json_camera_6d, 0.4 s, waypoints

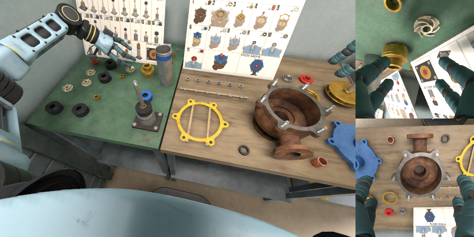R 365 -89 256, 0 53 85, -98 -18 11, 112, tips 19 -66 131, 19 66 131, -19 66 131, -19 -66 131. L -216 -272 625, 63 20 75, -36 -78 51, 65, tips 19 40 131, 19 -41 131, -19 -40 131, -19 40 131. Base. Camera 1290, 0 -53 -85
{"right": {"position": [0.365, -0.089, 0.256], "rotation": [-0.207, 0.830, -0.517, -0.978, -0.175, 0.110], "gripper": 0.112, "thumb": [0.019, -0.066, 0.131], "index": [0.019, 0.066, 0.131], "middle": [-0.019, 0.066, 0.131], "ring": [-0.019, -0.066, 0.131]}, "left": {"position": [-0.216, -0.272, 0.625], "rotation": [-0.688, 0.589, 0.423, -0.359, -0.784, 0.507], "gripper": 0.065, "thumb": [0.019, 0.040, 0.131], "index": [0.019, -0.041, 0.131], "middle": [-0.019, -0.040, 0.131], "ring": [-0.019, 0.040, 0.131]}, "base": [0.000, 0.000, 0.000]}

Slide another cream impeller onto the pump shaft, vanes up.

{"right": {"position": [0.365, -0.088, 0.255], "rotation": [-0.207, 0.830, -0.518, -0.978, -0.176, 0.109], "gripper": 0.112, "thumb": [0.019, -0.066, 0.131], "index": [0.019, 0.066, 0.131], "middle": [-0.019, 0.066, 0.131], "ring": [-0.019, -0.066, 0.131]}, "left": {"position": [-0.224, -0.273, 0.656], "rotation": [-0.685, 0.601, 0.412, -0.390, -0.780, 0.490], "gripper": 0.065, "thumb": [0.019, 0.040, 0.131], "index": [0.019, -0.041, 0.131], "middle": [-0.019, -0.040, 0.131], "ring": [-0.019, 0.040, 0.131]}, "base": [0.000, 0.000, 0.000]}
